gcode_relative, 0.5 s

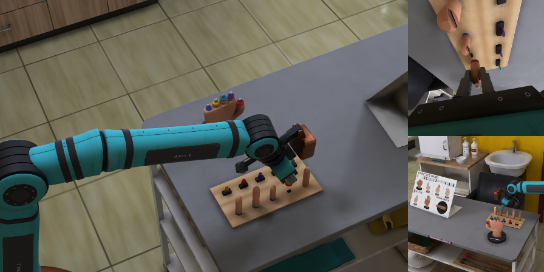R 810 143 75, 41 13 -90, -30 95 -1, 20. Camera 501 -905 1480, 6 65 -75, 99 -13 -4

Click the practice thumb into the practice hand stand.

G91 G1 X-32.4 Y90.4 Z54.0 A0.2 B0.1 C2.8 S0.5
